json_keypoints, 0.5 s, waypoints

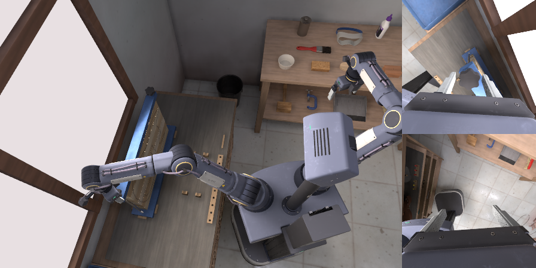R 355 -370 400, 0 0 -100, 0 -100 0, 110. L 179 724 426, 0 0 -100, 89 45 0, 62. Base. Camera -218 361 1517, 46 -4 -89, -26 -96 -9
{"right": {"points": [355.2, -370.4, 520.3, 355.0, -305.4, 400.3, 355.0, -435.4, 400.3]}, "left": {"points": [178.9, 724.5, 545.5, 215.5, 743.0, 425.5, 142.0, 705.9, 425.6]}, "base": [0.0, 0.0, 0.000]}

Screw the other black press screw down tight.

{"right": {"points": [355.4, -370.4, 520.3, 355.0, -305.3, 400.4, 355.0, -435.3, 400.3]}, "left": {"points": [181.0, 725.7, 545.6, 201.8, 760.7, 425.4, 159.5, 690.1, 425.7]}, "base": [-0.1, 0.0, 0.000]}
